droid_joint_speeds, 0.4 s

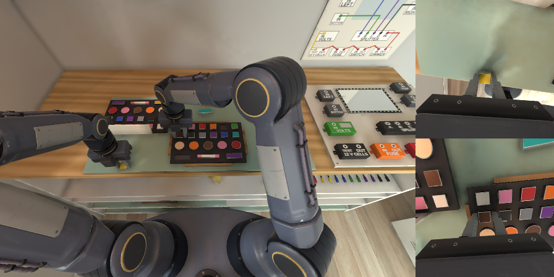R joints -41 54 -2 80 -16 60 49, 447 104 30, 0 0 -100, 0 -100 0, 31. L joints -7 7 -20 127 -25 44 9, 320 296 27, 0 0 -100, 8 -100 0, 25. Torso joints 409. Base. Head -1 56. Camera 43 1 610, 55 -1 -83, -1 -100 0

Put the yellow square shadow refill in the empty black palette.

[0.08, -0.14, 0.01, 0.01, -0.01, 0.11, -0.14, 0.72, -0.16, -0.07, 0.12, -0.09, 0.03, 0.25, 0.19, 0.83, 0.000, 0.000, 0.000, 0.000, 0.00, 0.00]
